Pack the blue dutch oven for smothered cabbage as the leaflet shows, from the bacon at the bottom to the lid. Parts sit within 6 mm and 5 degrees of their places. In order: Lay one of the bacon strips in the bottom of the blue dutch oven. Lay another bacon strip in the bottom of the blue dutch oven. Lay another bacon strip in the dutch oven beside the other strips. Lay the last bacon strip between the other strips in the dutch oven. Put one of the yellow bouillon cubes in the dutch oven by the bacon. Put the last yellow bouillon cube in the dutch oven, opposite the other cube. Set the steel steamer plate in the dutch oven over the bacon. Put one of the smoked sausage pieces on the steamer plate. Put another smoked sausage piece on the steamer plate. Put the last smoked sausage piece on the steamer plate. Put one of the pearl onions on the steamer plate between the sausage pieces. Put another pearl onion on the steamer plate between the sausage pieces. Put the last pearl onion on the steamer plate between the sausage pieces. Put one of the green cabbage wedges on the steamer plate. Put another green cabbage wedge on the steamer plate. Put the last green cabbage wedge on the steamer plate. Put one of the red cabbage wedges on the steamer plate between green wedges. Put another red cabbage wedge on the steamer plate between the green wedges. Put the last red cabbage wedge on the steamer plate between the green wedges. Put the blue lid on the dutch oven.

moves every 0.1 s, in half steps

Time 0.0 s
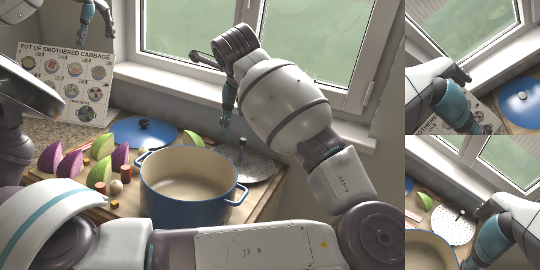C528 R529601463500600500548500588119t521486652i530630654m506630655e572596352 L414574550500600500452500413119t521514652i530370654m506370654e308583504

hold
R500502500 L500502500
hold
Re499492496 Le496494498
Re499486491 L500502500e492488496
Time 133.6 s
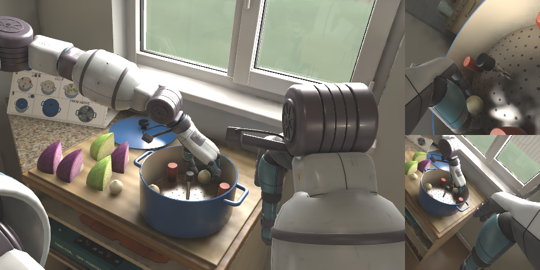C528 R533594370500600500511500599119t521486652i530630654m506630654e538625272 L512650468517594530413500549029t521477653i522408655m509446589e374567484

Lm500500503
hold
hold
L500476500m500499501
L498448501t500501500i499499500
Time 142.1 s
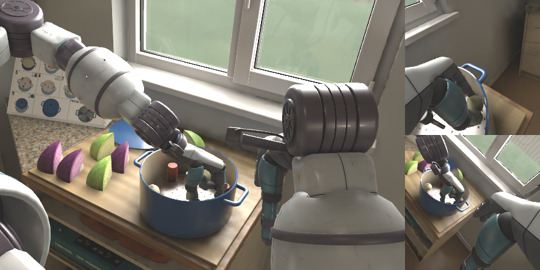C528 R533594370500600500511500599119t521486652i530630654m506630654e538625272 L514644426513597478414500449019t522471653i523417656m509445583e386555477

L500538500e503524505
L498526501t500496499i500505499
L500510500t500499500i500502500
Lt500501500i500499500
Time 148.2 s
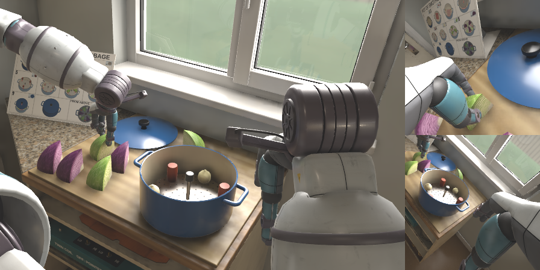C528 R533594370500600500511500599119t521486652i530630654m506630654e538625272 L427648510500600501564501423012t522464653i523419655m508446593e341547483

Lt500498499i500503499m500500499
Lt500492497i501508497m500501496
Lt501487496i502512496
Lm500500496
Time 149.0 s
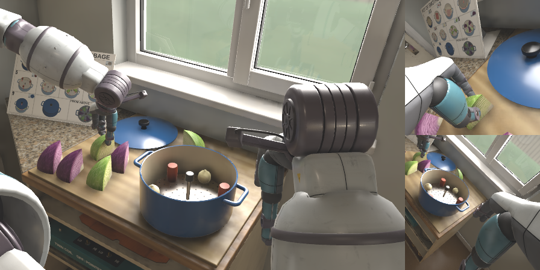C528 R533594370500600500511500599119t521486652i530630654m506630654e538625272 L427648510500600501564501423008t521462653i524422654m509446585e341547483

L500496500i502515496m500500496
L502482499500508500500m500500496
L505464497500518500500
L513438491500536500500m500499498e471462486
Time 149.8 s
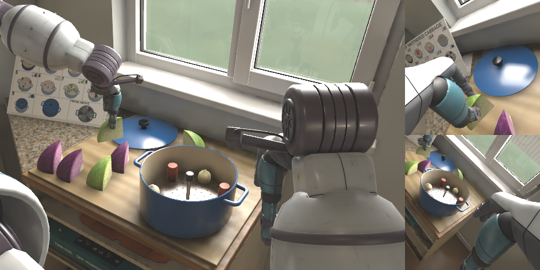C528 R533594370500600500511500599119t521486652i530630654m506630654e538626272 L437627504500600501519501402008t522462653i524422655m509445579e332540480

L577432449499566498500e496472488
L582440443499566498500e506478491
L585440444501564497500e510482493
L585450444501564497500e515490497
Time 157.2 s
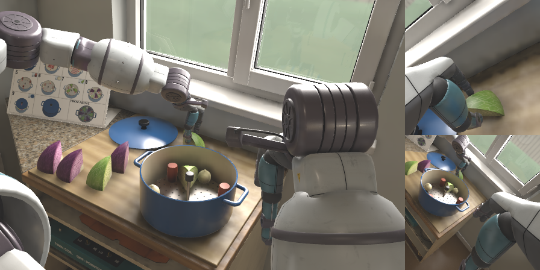C528 R533594370500600500511500599119t521486652i530630654m506630654e538625272 L501649526499600501462501407026t521474653i522410655m509446593e381563481

hold
Lt500498500i500503500
Lt500495500i500506500
Lt500491500i501509500
Lt500490500i501510500
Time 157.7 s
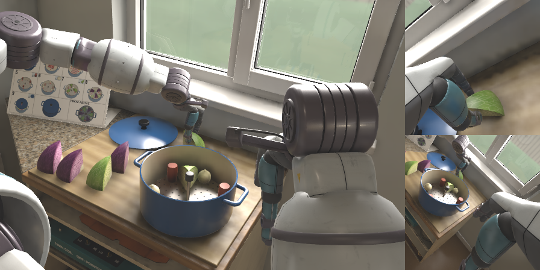C528 R533594370500600500511500599119t521486652i530630654m506630654e538626272 L501649526499600501462500407020t521471653i522414655m509446593e381563481

Lt500489500i501506500
Lt500501500i500502500
Lt500496498i501508497m500500498
Lt501490497i502514496m500501496
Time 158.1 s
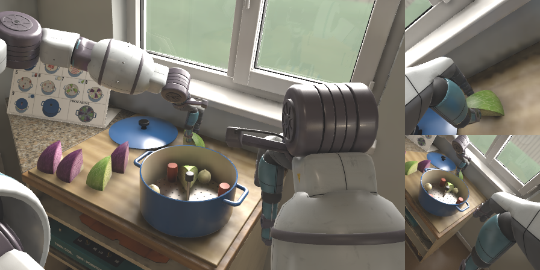C528 R533594370500600500511500599119t521486652i530630654m506630654e538626272 L501649526499600501462501407013t521466654i523419656m509446593e381563481

Lt502484495i503516495
Li502514496m500500496
Lt502484496i502515496m500500496
Lm500500496
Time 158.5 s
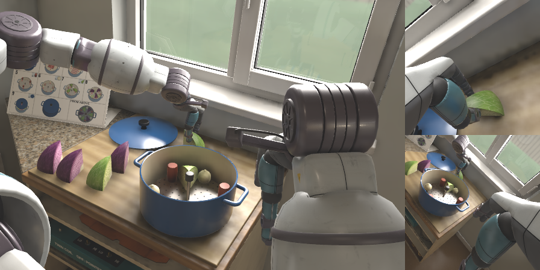C528 R533594370500600500511500599119t521486652i530630654m506630654e538626272 L501649526499600501462500407010t521464652i523422654m509446587e381563481

Lm500500496
Lm500500496
L500490500e501488497
L500476500m500500496e499478496
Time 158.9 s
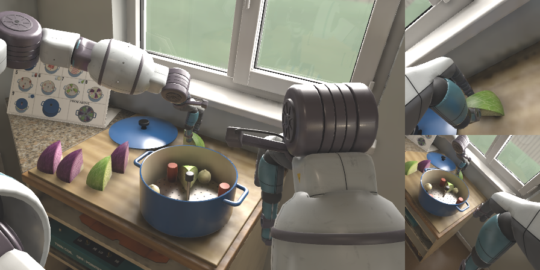C528 R533594370500600500511500599119t521486652i530630654m506630654e538626272 L501648526499600501462500407010t521464653i523422655m509446582e381563481

L501448494
L501420484
L504402468m500498499e489448491
L508396448e493438486
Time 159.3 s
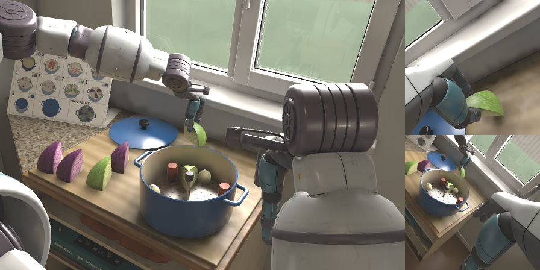C528 R533594370500600500511500599119t521486652i530630654m506630654e538626272 L501634524499600501462501407010t521464653i523422655m509446579e379555480

L509404426498502501500e498436482
L512420409e502444482
L516434397499504503500e510448479
L518448388e511454478
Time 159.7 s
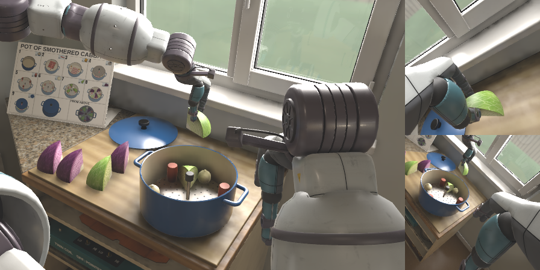C528 R533594370500600500511500599119t521486652i530630654m506630654e538625272 L504617506499600501461501408011t521464653i523422655m509444579e379543476

L517460384498504501500e516458477
L518468381e520462476
L516476379498504501500e525466476
L517490377e533474475
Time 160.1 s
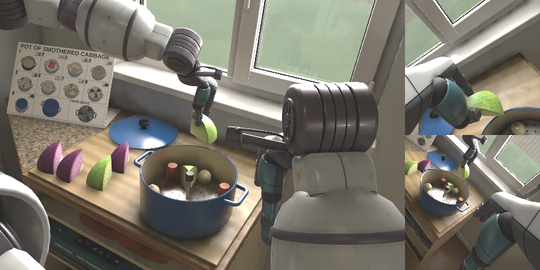C528 R533594370500600500511500599119t521486652i530630654m506630654e538625272 L507610482499600501459501409011t521464653i523422655m509444579e383535471

L518498378e538478474
L520508377498504501500e544484472
L518512378e547486470
L518516381500504500500e552492469
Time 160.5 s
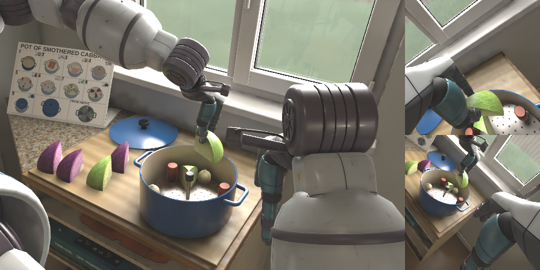C528 R533594370500600500511500599119t521486652i530630654m506630654e538626272 L511611457499600501457500410011t521464653i523422655m509444579e391531466

L516514397e547490470
L510514420498502501500
L506508449
hold
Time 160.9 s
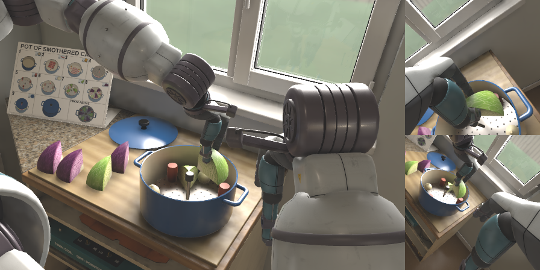C528 R533594370500600500511500599119t521486652i530630654m506630654e538625272 L513614440499600501456501410011t521464653i523422655m509444579e399530461

hold
hold
hold
L502520499
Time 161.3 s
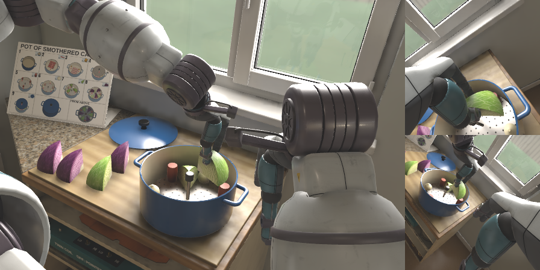C528 R533594370500600500511500599119t521486652i530630654m506630654e538626272 L513614440499600501456500410011t521464653i523422655m509444579e399530461

L503540501499502498500
L503560501e511530509
L502562503e513526505
L500566500e515526504
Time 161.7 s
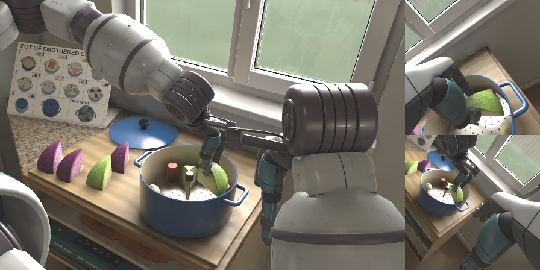C528 R533594370500600500511500599119t521486652i530630654m506630654e538626272 L514624440499600500455500411011t521464653i523422655m509444579e401535462

L500564500
L500562500
L500560500
L500546500
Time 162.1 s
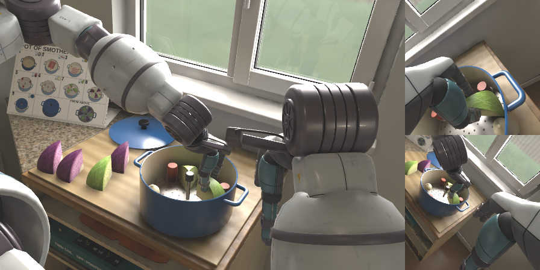C528 R533594370500600500511500599119t521486652i530630654m506630654e538626272 L514637440499600500455500411011t521464653i523422655m509444579e404542464

L500534500t502489498i502511497e509510499
Lt501496499i501504499e505500497
L499504498t500501500i500499500
hold
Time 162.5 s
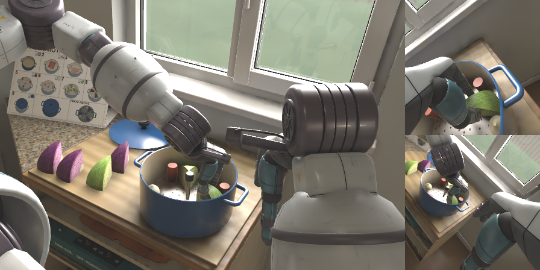C528 R533594370500600500511500599119t521486652i530630654m506630654e538626272 L514641440500600500455500411012t522465653i524421655m509444579e405543464

hold
Lt500501500i500499500
Lt500503500i500497500
Lt500506500i499493500m500501504
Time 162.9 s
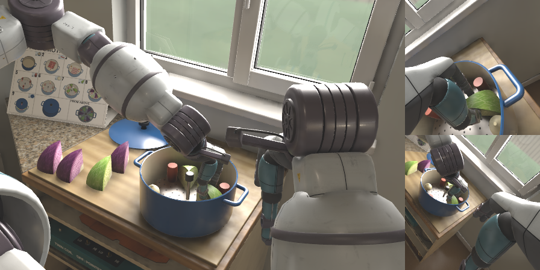C528 R533594370500600500511500599119t521486652i530630654m506630654e538626272 L514641440500600500455500411016t521468653i523419655m509444579e405543464

Lm500500507
Lt500502500m500500507
Lm500500507
Lm500500503
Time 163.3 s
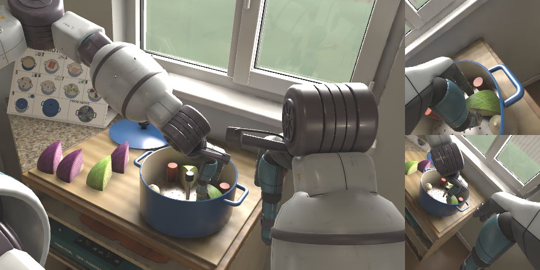C528 R533594370500600500511500599119t521486652i530630654m506630654e538626272 L514641440500600500455500411022t521472653i522412655m509445588e405543464

Lm500500503
Lm499500503
hold
Lm500500502
L498486501m500500502
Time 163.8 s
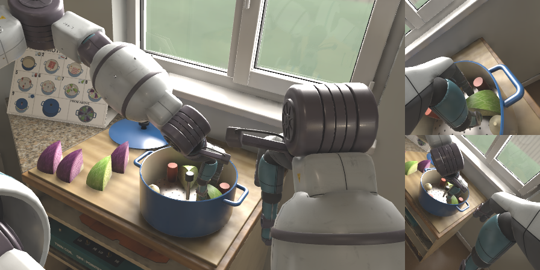C528 R533594370500600500511500599119t521486652i530630654m506630654e538626272 L514641440500600500455500411022t521471653i522412655m508445591e405543464

L494464502500502500500
L480438509500512500500t500503500i500497499
L454420517500526500500e416452526
L425418532500540500500i499498500e376452542
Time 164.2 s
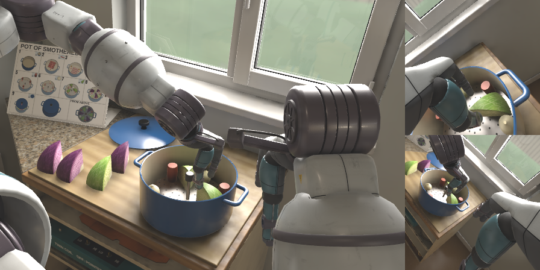C528 R534594370500600500511500599119t521486652i530630654m506630654e538626272 L510631441499600501448500415025t521473653i523410654m508445593e397538466

L404430540499552498500e342468553
L391450546499560498500e324494558
L386468549497564499500e315512552
L386480549498566501500e314526543
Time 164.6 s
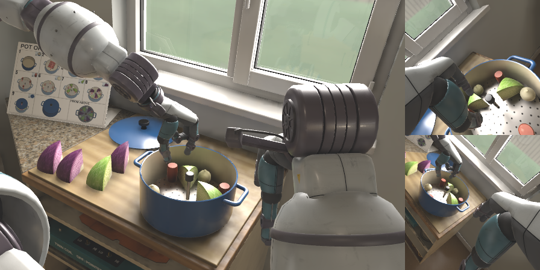C528 R533594370500600501511499599119t521486652i530630654m506630654e538626272 L489619450500600501419501442026t521474653i522409655m508445593e363534477

L385492548498566501500e323542532
L388500546498564501500e337548520
L395510545496560501500e353552512
L400518542496558501500e375562506
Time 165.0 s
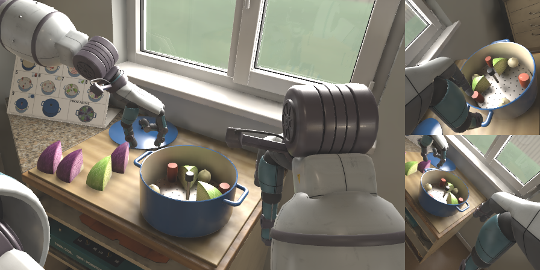C528 R533594370500600500511500599119t521486652i530630654m506630654e538626272 L467619459500600502402501482026t521474653i522409655m508445593e330543481

L405526541497556499500e390572503
L403534543498556501500e398578500
L401546544498556501500e413584497
L403554543497556502500e424588496
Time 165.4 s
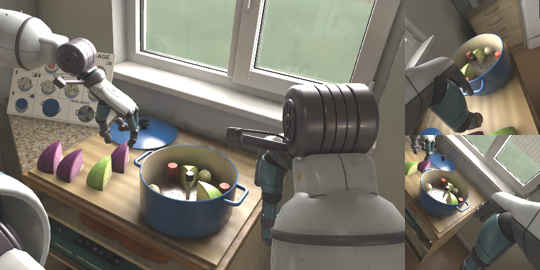C528 R533594370500600500511500599119t521486652i530630654m506630654e538626272 L447625467501600502402501521026t521474653i522409655m508445593e309557481

L425560532497544502500e449570496
L454556522498526501500
L481540508499512503500
hold
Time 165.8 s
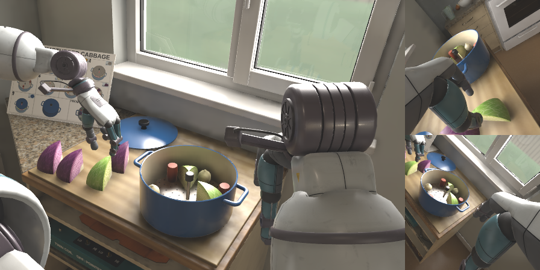C528 R533594370500600500511500599119t521486652i530630654m506630654e539625272 L436636472501600501409501542026t521474653i522409655m508445593e301568480

L500502500
hold
hold
hold
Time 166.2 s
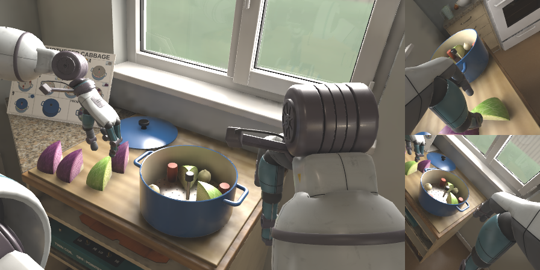C528 R533594370500600500511500599119t521486652i530630654m506630654e539625272 L436636472500600501409500542026t521474653i522409655m508445593e302568481

L500522500
L500542500
L498554501
L498548501e502512503
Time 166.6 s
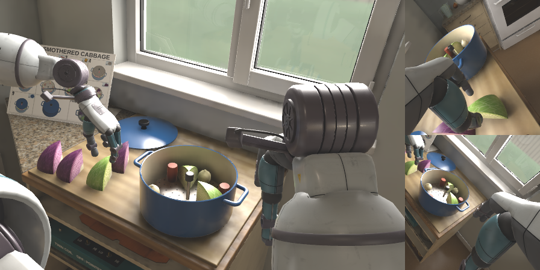C528 R533594370500600500511500599119t521486652i530630654m506630654e539626272 L436643472500600501409500542026t521474653i522409655m508445593e302572481

L498538501e498510501
L500524500e498508501
L500514500
hold
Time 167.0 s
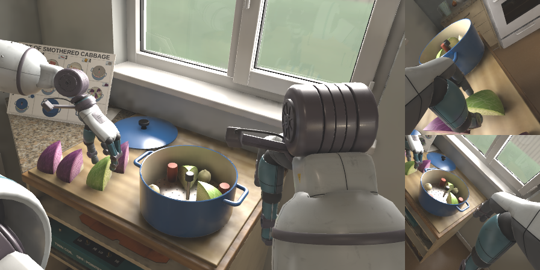C528 R533594370500600500511500599119t521486652i530630654m506630654e539626272 L436649472500600501409500542026t521474653i522409655m508445593e302573481

hold
Lt500498500i500502500
Lt500495500i501506500
Lt500491500i501509500
Lt500490500i501510500
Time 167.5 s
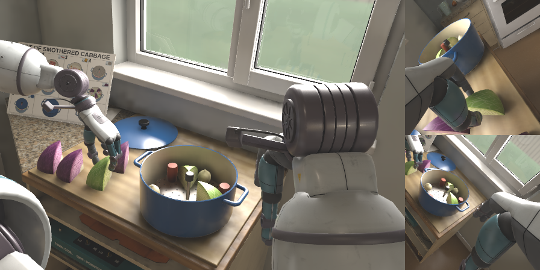C528 R533594370500600500511500599119t521486652i530630654m506630654e539625272 L436649473500600501409500542019t521469653i523415655m508445593e302573481

Lt500490500i501511500
Lt500492500i501505500
Lt500499499i500504499m500500499
Lt501493497i502510496m500501496
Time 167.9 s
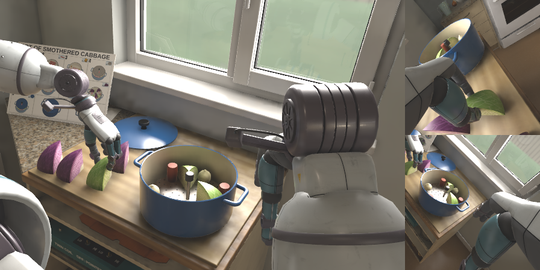C528 R533594370500600500511500599119t521486652i530630654m506630654e539625272 L436649473500600501409500542011t521464654i523420656m508445593e302573481

Lt501487496i502516495
Lt501485496m500500496
Lt502484496i502514496m500500496
Li502514496m500500496
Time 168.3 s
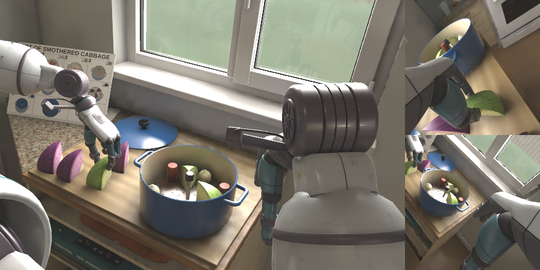C528 R533594370500600500511500599119t521486652i530630654m506630654e539625272 L436649473500600501409500542009t521464653i523422654m508445588e302573481

Li502515496m500500496
Lm500500496
hold
Lm500500496
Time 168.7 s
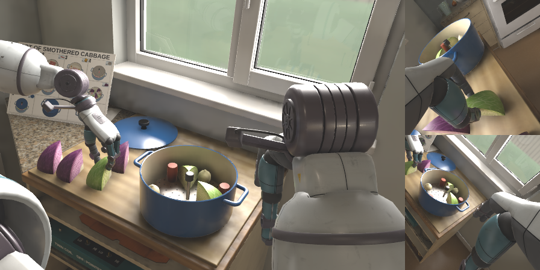C528 R533594370500600500511500599119t521486652i530630654m506630654e539625272 L436649473500600501409500542009t521464653i523423655m509446583e302573481

L502490499
L502474499
L508446494500502500500m500499498
L518418488500506500500e516466501
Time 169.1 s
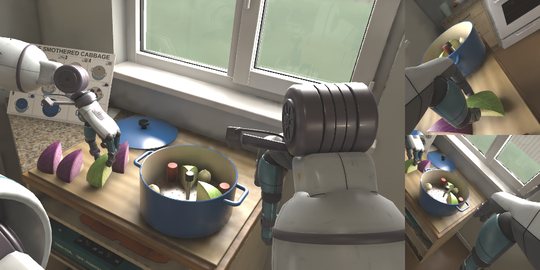C528 R533594370500600500511500599119t521486652i530630654m506630654e539625272 L436644472500600501409500543009t521464653i523423655m509445579e302572481

L536400475500510500500e538452506
L554396465500516500500e558450511
L568406458498520501500e576460515
L579408453500524500500e593460516
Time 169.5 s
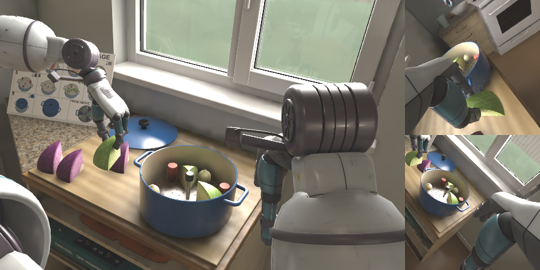C528 R533594370500600500511500599119t521486652i530630654m506630654e539625272 L446623466501600501414500552010t521464653i523423655m509444578e313563483

L585426447498526501500e605466515
L590436443500528500500e613474512
L597446440500530500500e622478508
L601464435500530500500e632488504
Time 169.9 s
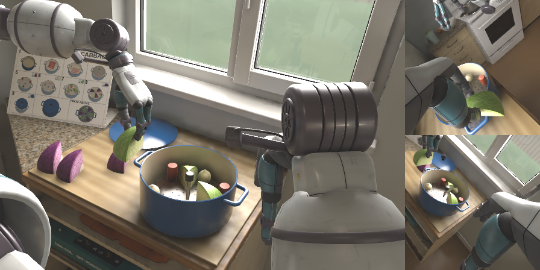C528 R533594370500600500511500599119t521486652i530630654m506630654e539625272 L462611456500600501424500565010t521464653i523423655m509444578e335557486

L606482435500532500500e635498499
L604502436500532500500e634506493
L585524447500526500500e612514490
L557538466499516498500e571524494
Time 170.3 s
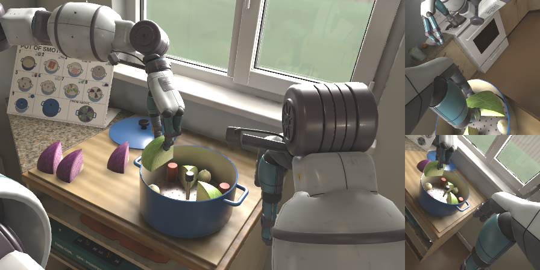C528 R534594370500600500511500599119t521486652i530630654m506630654e539625272 L485609442500600501442499582010t521464653i523423655m509444578e362557484

L526534485499508498500
L505518497
hold
hold
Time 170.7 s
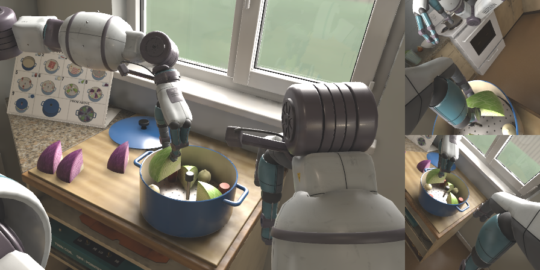C528 R533594370500600500511500599119t521486652i530630654m506630654e539625272 L488614440500600500445500584010t521464653i523423655m509444578e367560484

L502500499
hold
hold
L499520503e498502501
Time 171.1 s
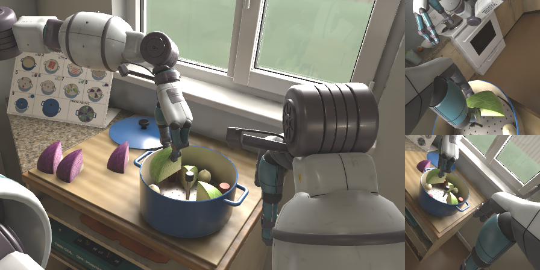C528 R533594370500600500511500599119t521486652i530630654m506630654e539626272 L488614439500600500445500584010t521464653i523423655m509444578e367560484

L499542503500498500500e499510503
L501558502e499526506
L500566500e499532506
L500566500e499536506
